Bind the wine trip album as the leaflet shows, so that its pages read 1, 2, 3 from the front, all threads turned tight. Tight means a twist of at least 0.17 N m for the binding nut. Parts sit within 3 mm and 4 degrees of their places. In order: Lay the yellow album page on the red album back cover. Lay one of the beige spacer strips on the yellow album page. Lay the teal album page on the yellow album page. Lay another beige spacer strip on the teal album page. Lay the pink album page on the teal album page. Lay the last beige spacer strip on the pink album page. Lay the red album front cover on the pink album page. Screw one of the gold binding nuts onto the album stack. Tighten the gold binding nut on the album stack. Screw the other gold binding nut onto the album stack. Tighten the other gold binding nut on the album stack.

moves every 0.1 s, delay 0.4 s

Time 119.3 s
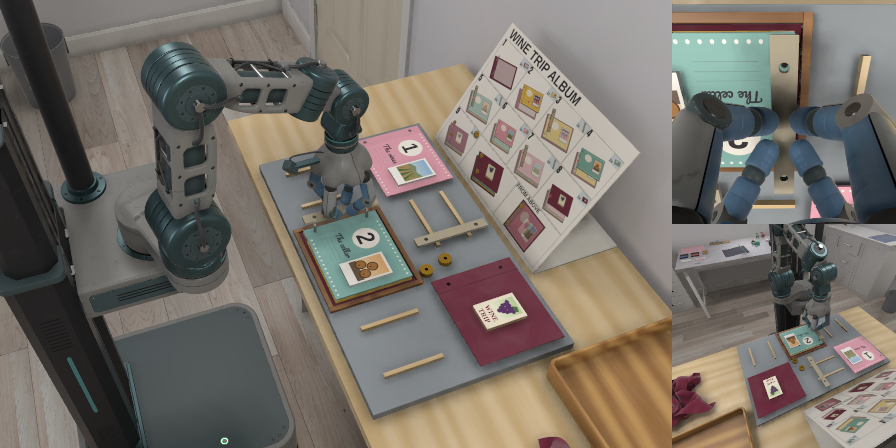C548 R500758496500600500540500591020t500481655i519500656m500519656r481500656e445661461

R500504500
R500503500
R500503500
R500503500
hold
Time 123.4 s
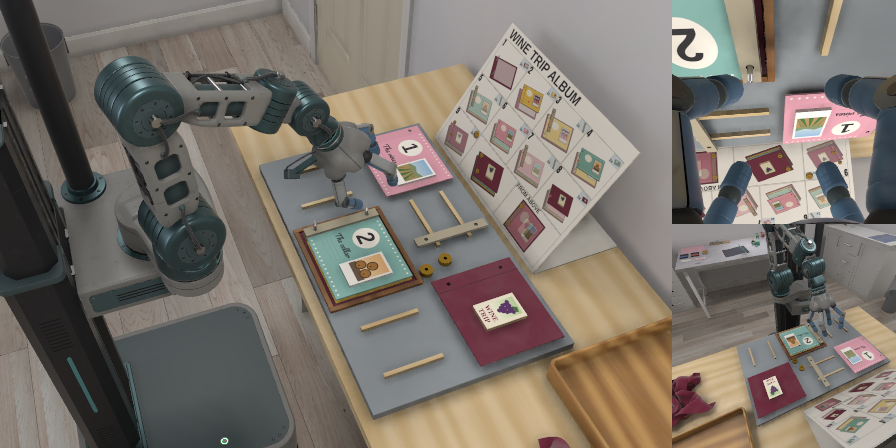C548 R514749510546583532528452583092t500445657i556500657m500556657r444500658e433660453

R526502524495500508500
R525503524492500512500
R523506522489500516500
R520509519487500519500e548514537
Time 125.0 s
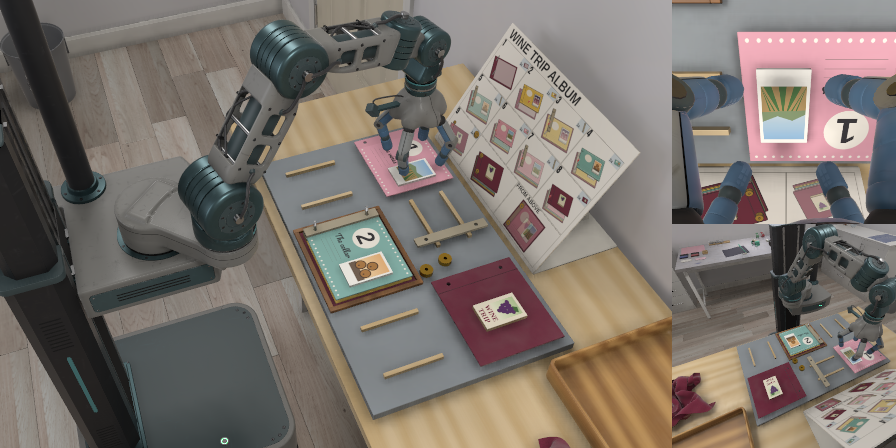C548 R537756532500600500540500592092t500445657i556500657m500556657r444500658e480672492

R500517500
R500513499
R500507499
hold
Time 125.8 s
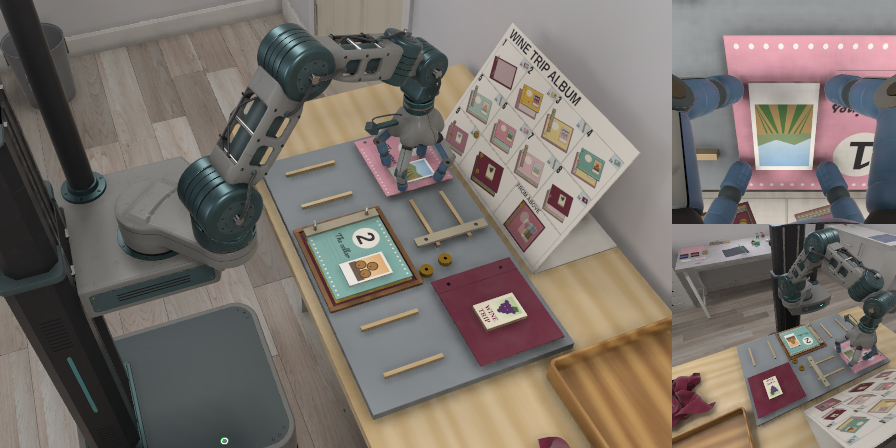C548 R537767532500600500540500592092t500445657i556500657m500556657r444500658e483674494

Rt500512500i488500500m500488500r512500500
Rt500504499i493500498m500493498r508500498
Rt500506499i490500498m500490498r510500498
Rt500507498i489500497m500489497r511500497
Ri489500498m500489498r511500498
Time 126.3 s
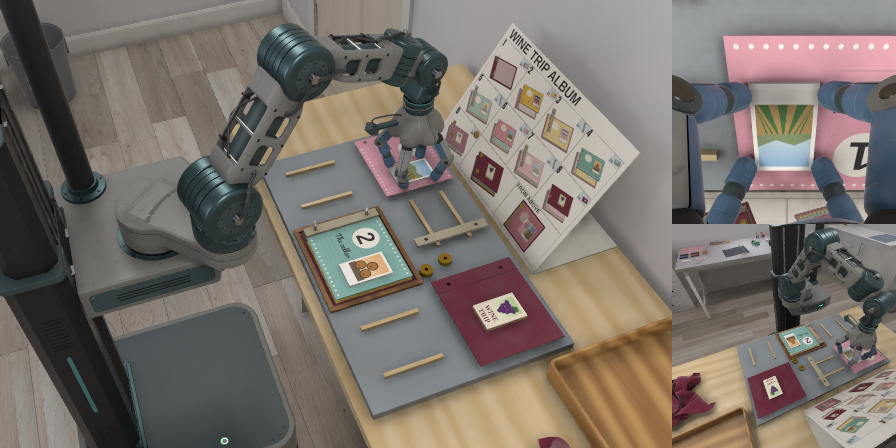C548 R537767532500600500540500592072t500455657i546500657m500546657r454500658e482674494

Rt500508498i488500497m500488497r513500497
Rt500509498i486500497m500486497r514500497
Rt500510498i485500496m500485496r515500496
Rt500511497i484500496m500484496r516500495
R500501500t500512497i482500495m500482495r518500495
R500494500
R499484499t500513496i480500494m500480494r520500494
R497473495t500514496i479500493m500479493r521500493
R494469487t500515496i477500493m500477493r523500493
R489478472t500516495i476500492m500476492r524500492
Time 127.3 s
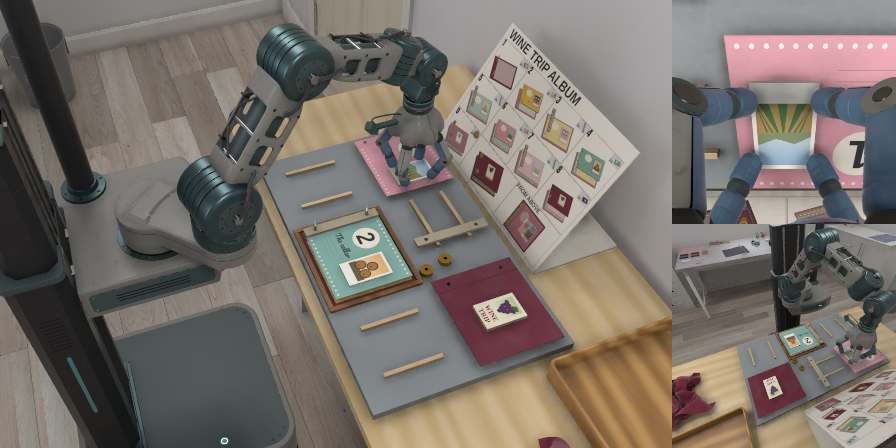C548 R537767532500600500540500592065t500459657i542500657m500542657r459500657e482674494

R483491458t500517495i475500492m500475492r525500491
R480498451i474500491m500474491r526500491
R480499451t500518494i472500490m500472490r528500490
R480499451t500519493m500471489r529500489
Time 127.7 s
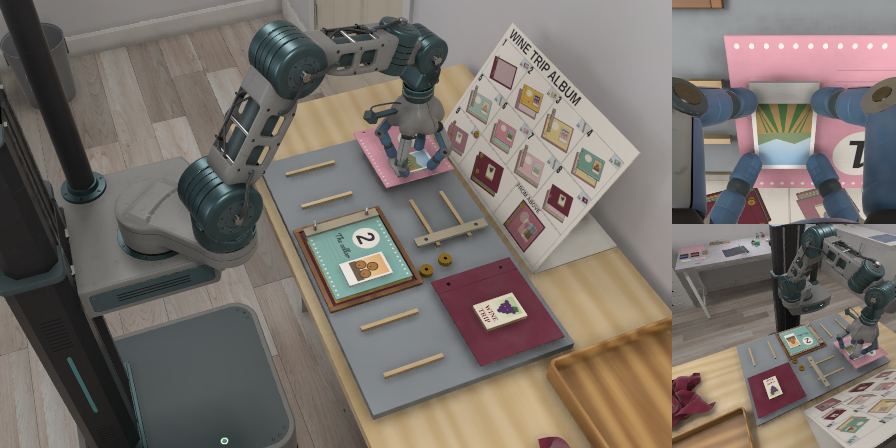C548 R536756528501600500540500592065t500459657i542500657m500542657r459500657e476669488

R480500451t500520493i470500489m500470489r530500488
R480500451t500521493i469500488m500469488r531500488
R480500452i468500487m500468487r532500487
R480499451t500522492i467500486m500467486r533500486
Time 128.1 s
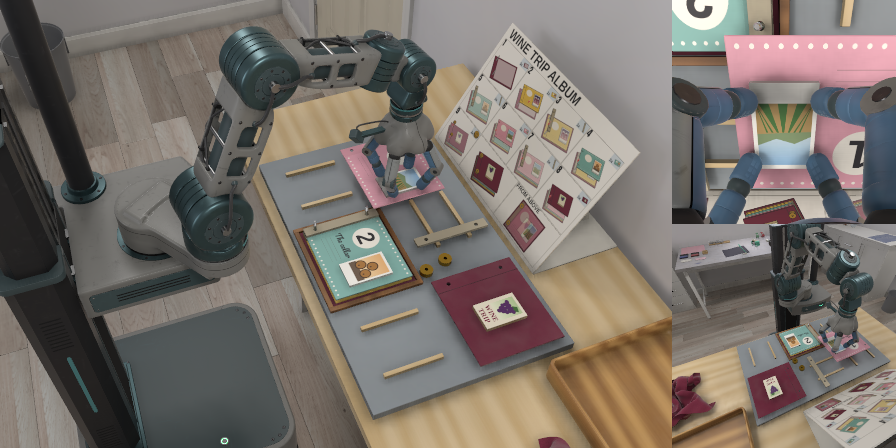C548 R528755508501600500540499592065t500459657i542500657m500542657r459500657e466665474

R480499452t500523492i466500486m500465486r534500486
R483501457t500524491i464500485m500464485r536500485
R486502464t500525491i463500484m500463484r537500484e484500484
R490503476
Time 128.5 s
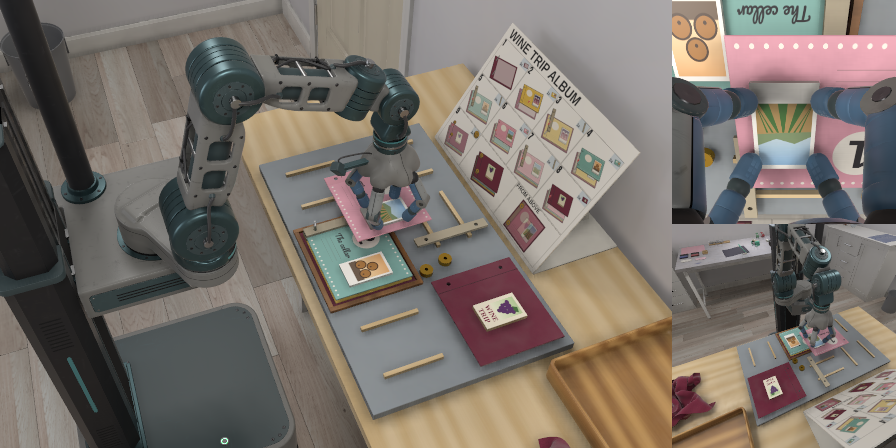C548 R519755487501600500540499592064t500459657i542500657m500542657r459500657e454662463

R493504485t500526490i461500483m500461483r539500482
R497503494t500527490i460500482m500460482
Rt500528489i459500481m500459481r541500481
R500500499i458500480m500458480r542500480
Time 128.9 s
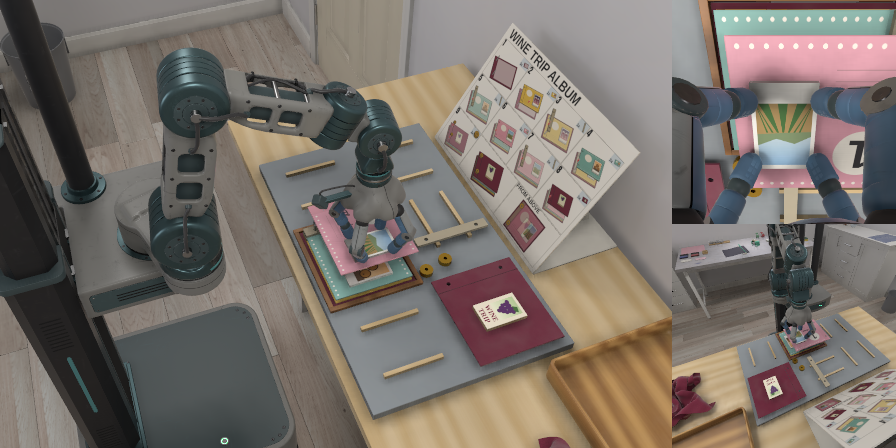C548 R513755469500600500540500592064t500459657i542500657m500542657r459500657e447661456

Rt500529488i457500479m500457479r543500479
hold
hold
R500502501
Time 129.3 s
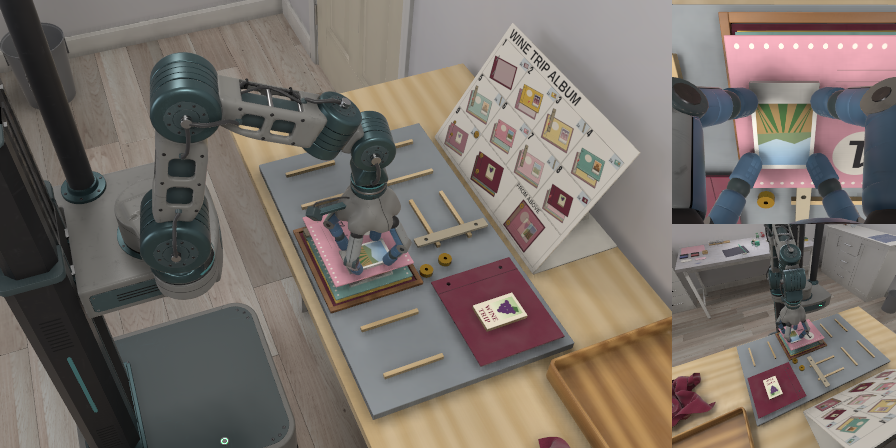C548 R511756467500600500540500592064t500459657i542500657m500542657r459500657e446661456

R500503500
R500503500
R500503500
R500503500
R500503500
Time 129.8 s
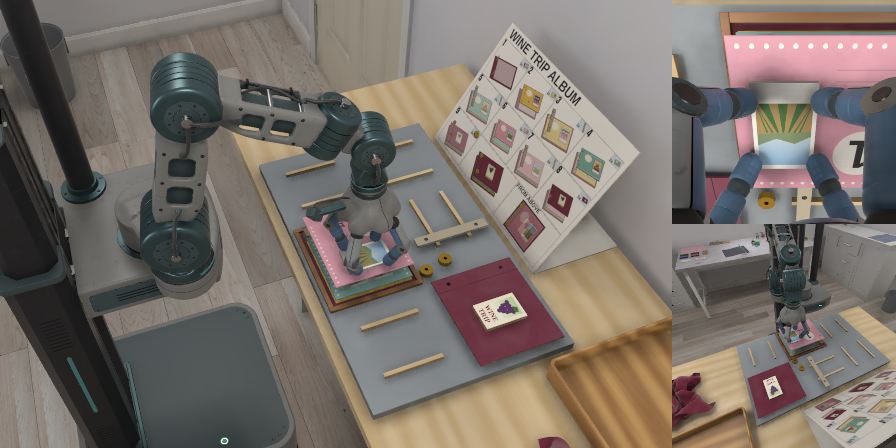C548 R512757467500600500540500592064t500459657i542500657m500542657r459500657e447662456

hold
hold
R500500500
hold
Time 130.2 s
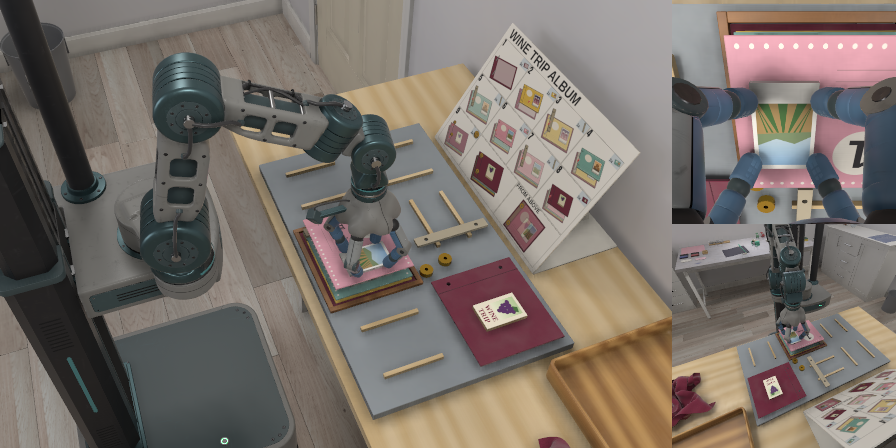C548 R512758467500600500540500592064t500459657i542500657m500542657r459500657e447662456

R500501500
R500506500
R500510500
R500511500
R500509500
hold
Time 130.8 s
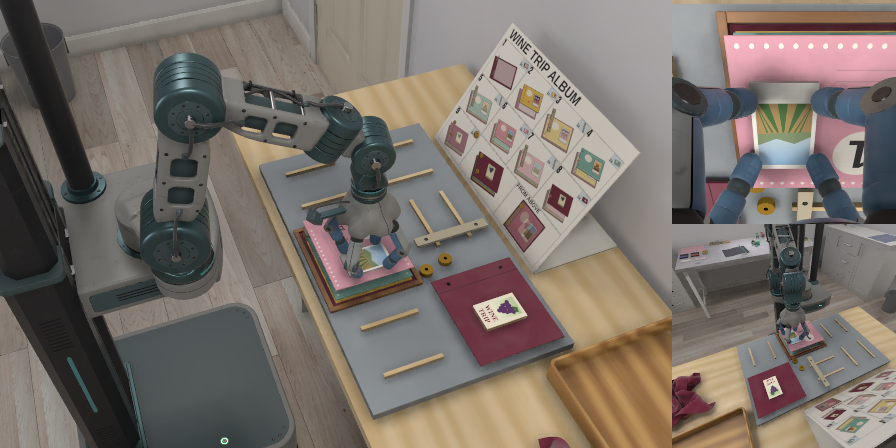C548 R512759467500600500540500592064t500459657i542500657m500542657r459500657e448662456

hold
hold
Ri458500480m500458479r542500479
Rt500521493i468500487m500468487r532500487
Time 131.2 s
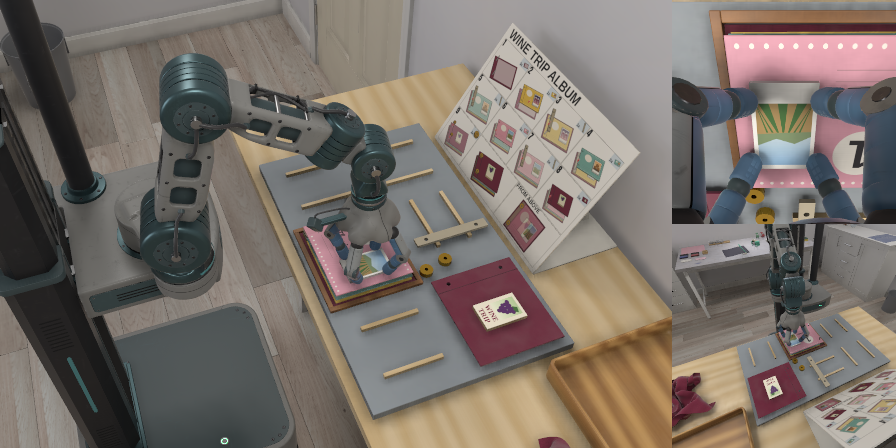C548 R512763467500600500540500592064t500459657i542500657m500542657r459500657e450662456

Rt500506498i488500496m500488496r511500496
Rt500495500i504500500m500504500r495500500
Rt500493500i507500500m500507500r493500500
Rt500492501i508500501m500508501r492500501
Rt500496501i506500501m500506501
Ri502500500m500502500r498500500
Ri499500500
Rt500501500i499500500m500499500
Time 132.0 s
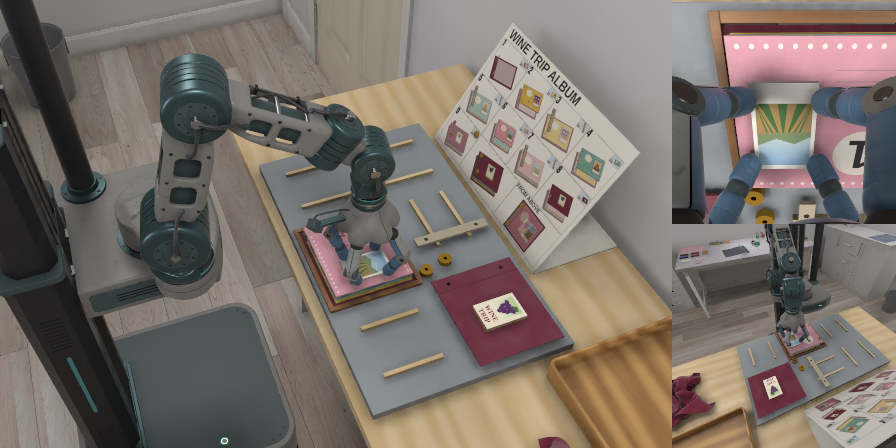C548 R512763467500600500540500591073t500454657i545500657m500545657r455500657e450662456

hold
R500496500
R500491500500500499500
R499484500501500493500
R499479501503500486500
R502478503504500480500
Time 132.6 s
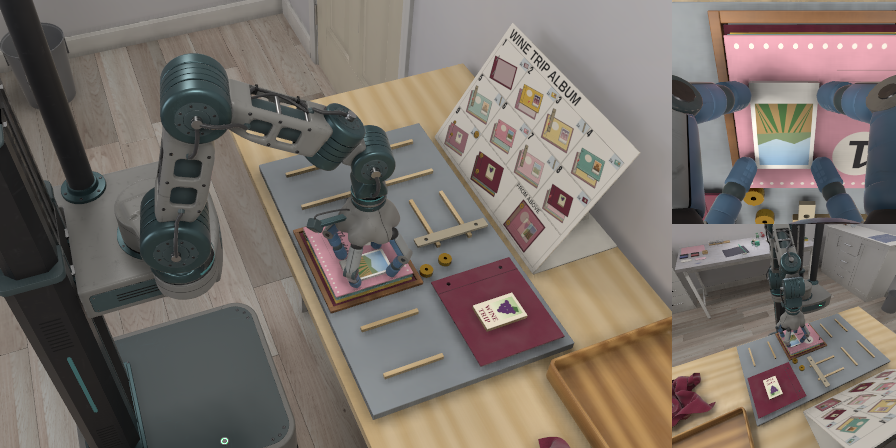C548 R512763467500600500540500592077t500452658i548500657m500548658r452500657e449662456

R508482505504500477500
R515486509504500477500
R521489512505499478500
R525493514506499480500
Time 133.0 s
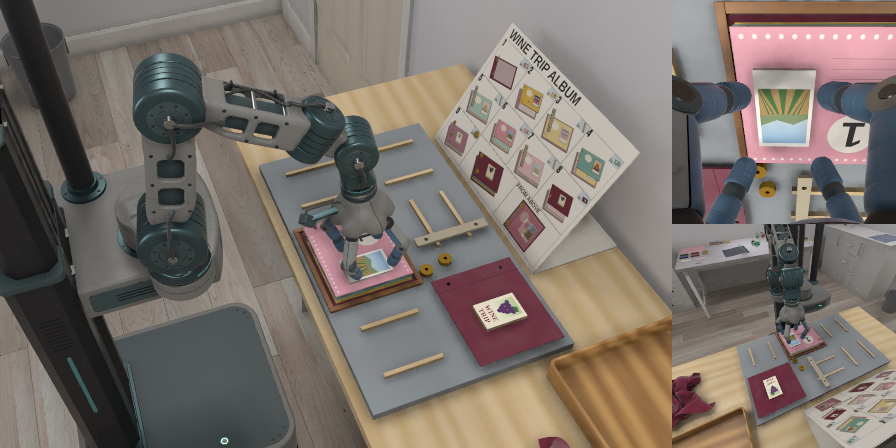C548 R512755467518598504539489591077t500452658i548500657m500548658r452500657e436660453

R527496515506500482500
R527497516505500485500
R528497516504499489500
R528498515
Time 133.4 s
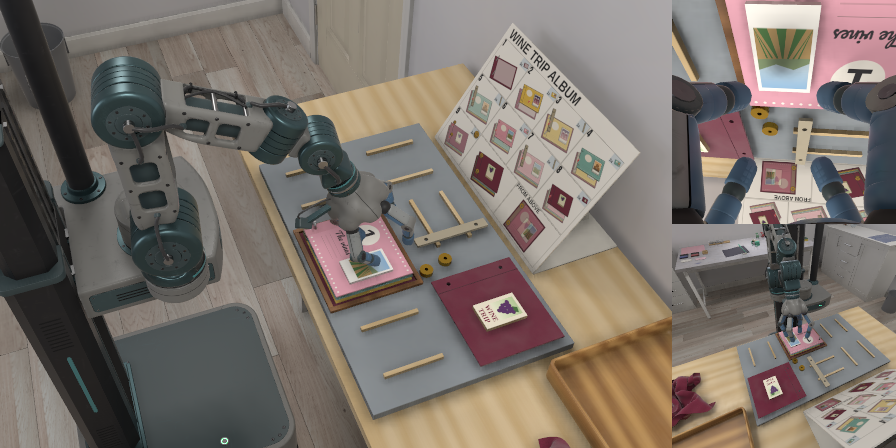C548 R521750472548587511532471590077t500452658i548500657m500548658r452500657e428660451

R529498516502500499500
R530498516501500504500
R529500515499500508500
R529503516497500512500
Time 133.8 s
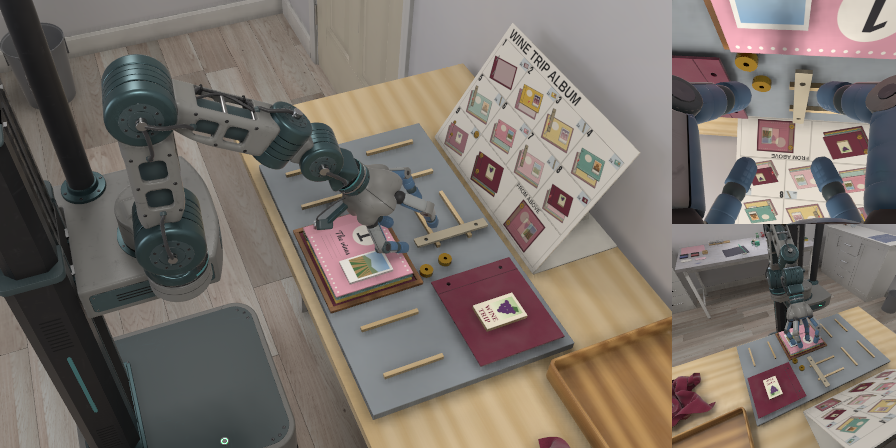C548 R533748479561578516526461588077t500452658i548500657m500548658r452500657e434660453

R528505516496500516500
R524509513495500519500
R519512510495500521500e552516518
R514512507494500522500
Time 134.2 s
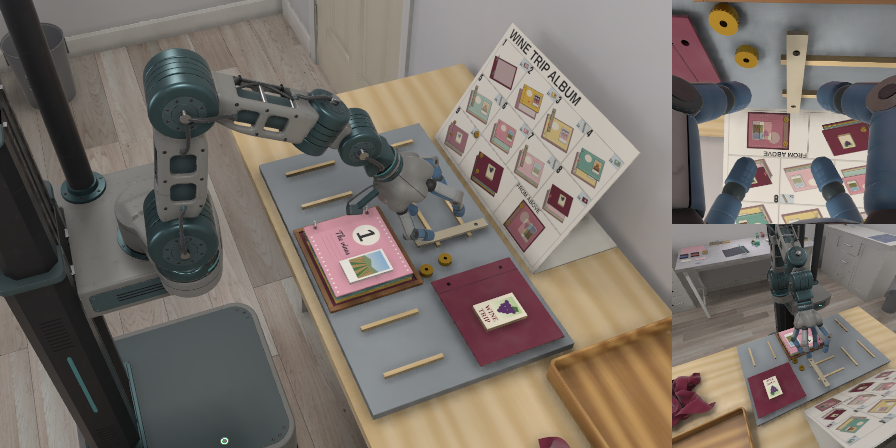C548 R545749486552584515531465589077t500452658i548500657m500548658r452500657e449661459

R509511503493500522500
R505510503494500520500
R502510502495500517500
R500506500497500510500
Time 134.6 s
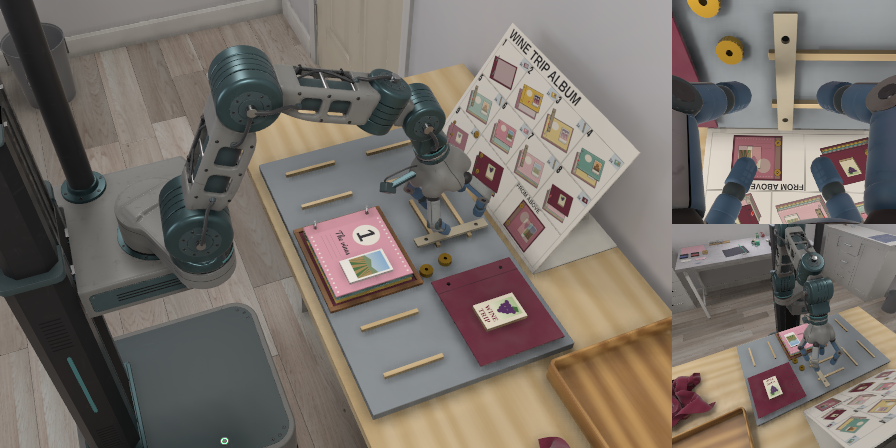C548 R553753490524597508538483591077t500452658i548500657m500548658r452500657e471667468

hold
hold
R500500500
R501501500t500506500i494500500m500494500r506500500
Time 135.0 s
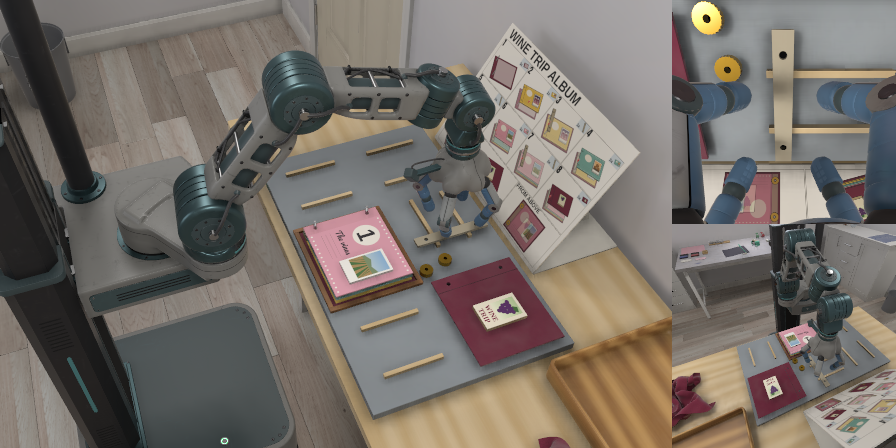C548 R554757491500600501540499592077t500452658i548500657m500548658r452500657e485674474

R500503500t500512500i488500500m500488500r512500500
R500506500t500512500i488500500m500488500r512500500
R500509500i489500500m500489500r512500500
R500511500t500506500i495500500m500494500r505500500
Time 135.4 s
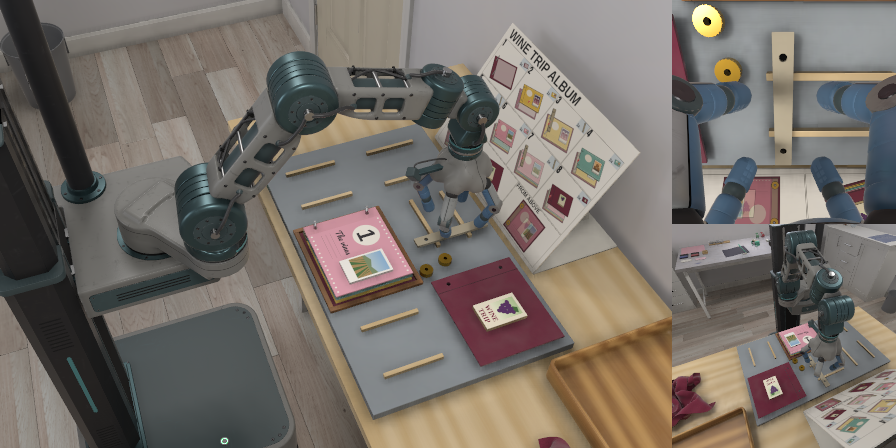C548 R554757491500600500540500591075t500453658i547500657m500547658r452500657e486674474

R500512500t500501500i499500500m500499500r501500500
R500512500t500506498i492500497m500492497r507500497
R500511500t500501500i499500500m500499500r501500500
R499510500t500505499i493500498m500492498r507500498
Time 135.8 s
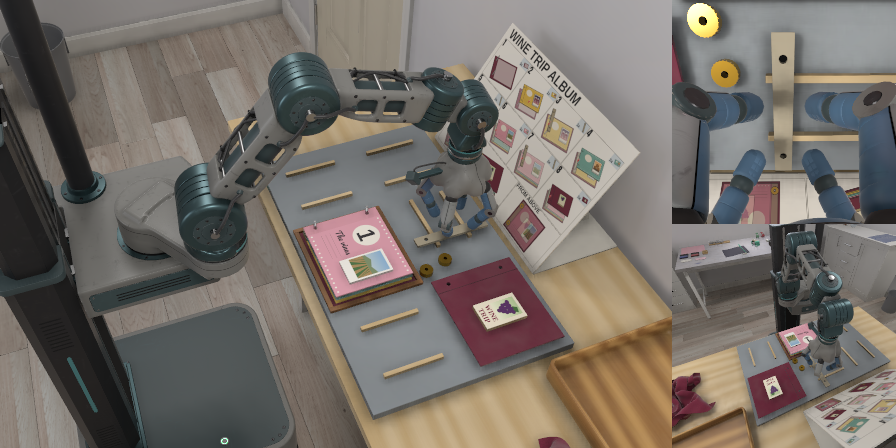C548 R554761491500600500540500591050t500466658i534500658m500534658r466500657e486675475

R500508500t500507497i489500496m500489496r511500496
R500507500t500499501i501500501m500502501r499500501
R500506500t500496501
R500504500
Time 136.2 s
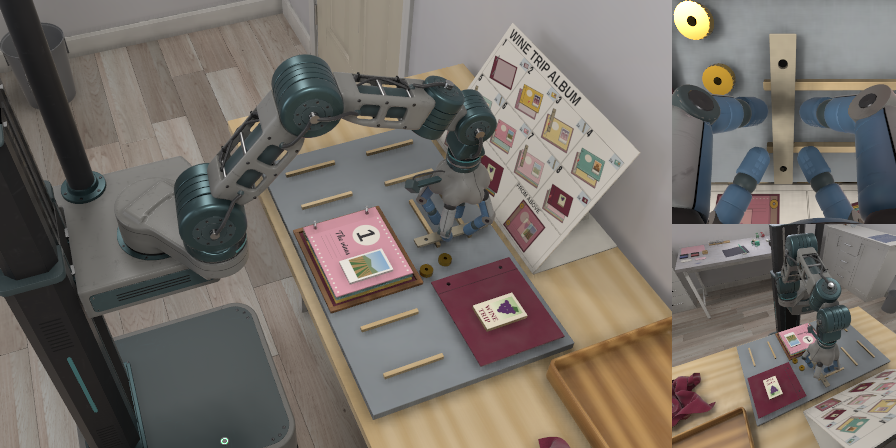C548 R554766491500600500540500591042t500469657i531500656m500530657r469500656e487676475

R500502500
hold
Ri501500500
hold
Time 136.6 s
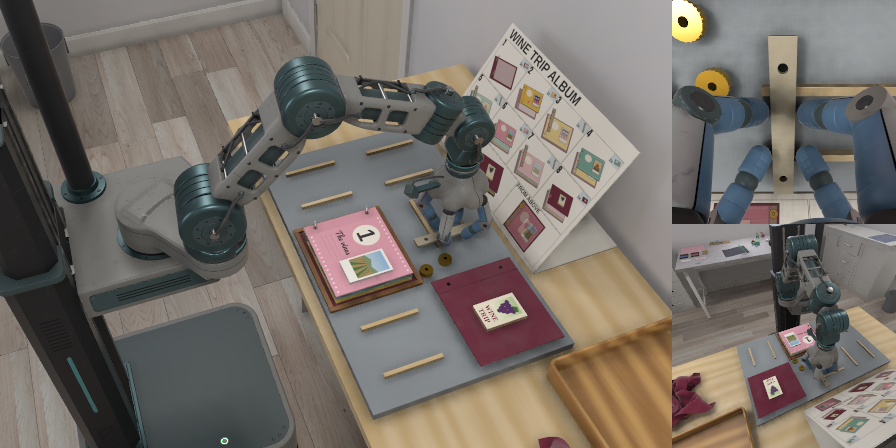C548 R554768491500600500540500591044t500468657i530500657m500531657r469500657e488677475

Rt500505500i494500500m500494500r505500500
Rt500511500i488500500m500488500r512500500
Rt500511500i488500500m500488500
Rt500503499i495500498m500494498r505500498
Rt500512493i480500488m500479488r520500489
Rt500520487i467500478m500467478r532500479
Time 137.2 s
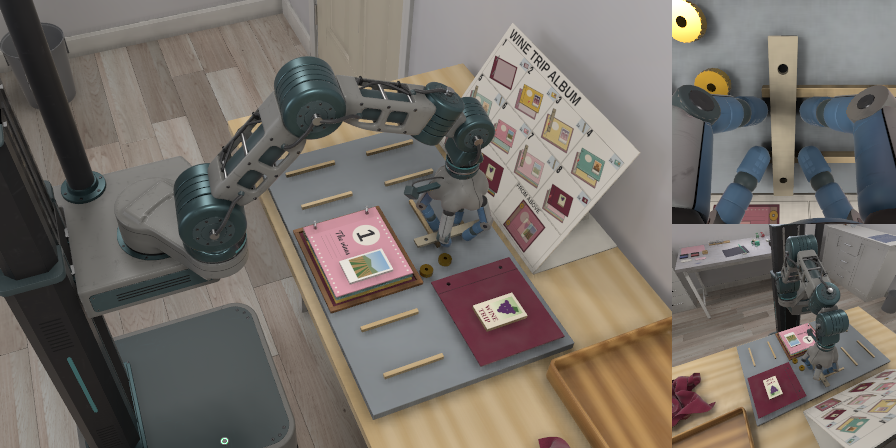C548 R554768491500600500540500591036t500472657i527500657m500527658r472500657e488677475

Rt500515492i476500486m500476486r524500486
Rt500515493i476500487m500476486r525500486
Rt500515493i475500486m500475485r526500485
Rt500516492i475500485m500474484r527500484
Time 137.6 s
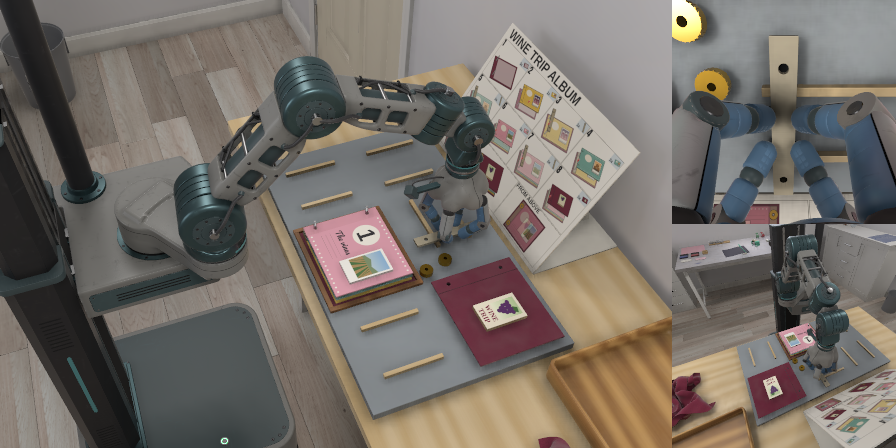C548 R554768491500600500540499591021t500480655i519500655m500519655r480500655e488677475

Rt500517491i474500484m500473483r528500483
Ri473500483m500472482r529500482
R500500500t500518490i472500482m500471481r530500481
R500494500t500519490i471500481m500470480r531500480
R500485500t500519489i470500480m500469479r532500479
R496474500500500500500t500520489i469500479m500468478
R490470501t500521488i468500478m500467477r533500477
R475477503i467500477m500466476r534500476
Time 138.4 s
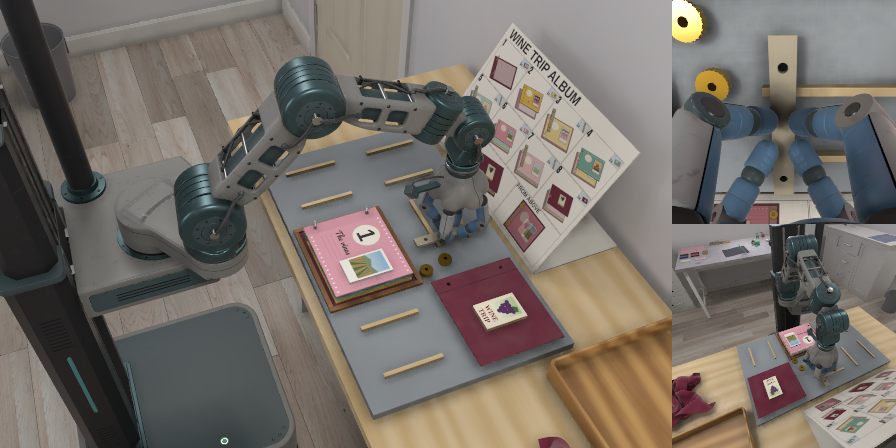C548 R554767491500600500540500591020t500480655i518500655m500519655r480500655e488676475

R460489504t500522487i466500476m500465475r535500475
R451497505
R450499506t500524486i464500474m500464474r537500474
R450500506t500524485i464500473m500463472r538500472
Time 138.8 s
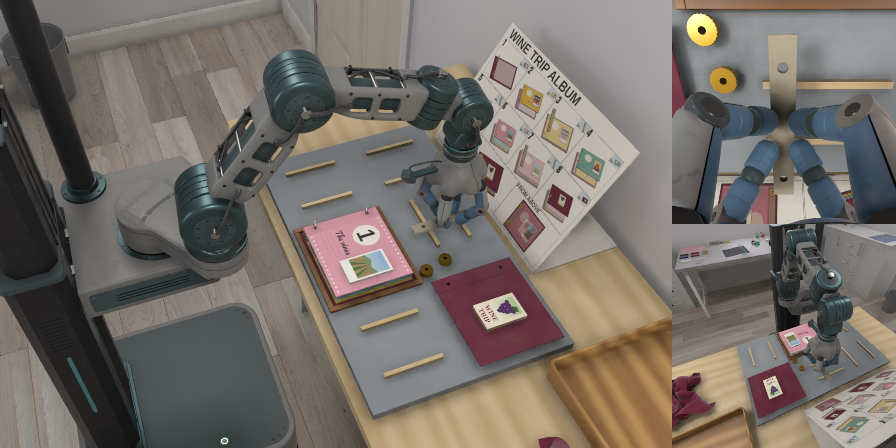C548 R549757491500600500540500591020t500480655i518500655m500519655r480500655e481671474

R450500505t500525485i463500472m500462472
R450500505
R452500506
R458501505
